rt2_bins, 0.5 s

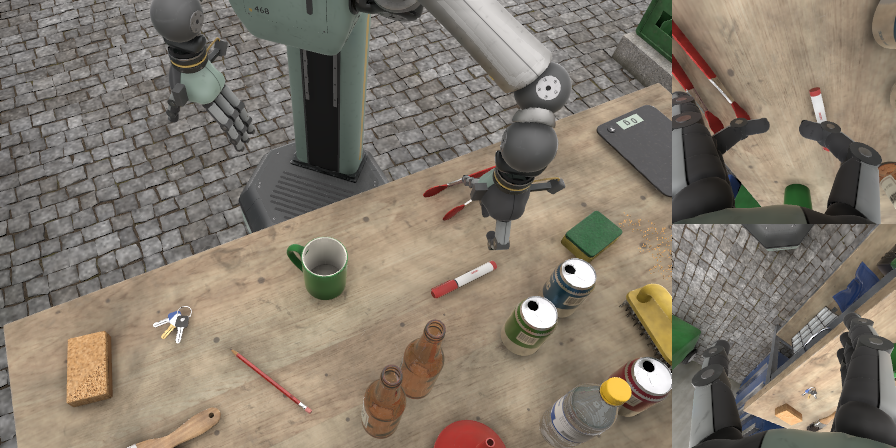R 485 -3 155, 0 0 -100, 0 100 0, 126, tips 0 -75 145, 23 74 147, 0 74 147, -23 74 147. L 469 536 78, -6 -3 -100, 92 40 -7, 31, tips 0 26 129, 23 -99 132, 0 -23 131, -23 -99 132. Camera 1059 465 880, -52 -19 -83, -35 94 0

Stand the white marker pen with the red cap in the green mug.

0 128 128 128 128 128 128 0 128 128 128 128 128 128 128 128 128 128 128 128 148 134 115 127 129 196 194 128 128 128 128 128 129 128 128 128 128 128 129
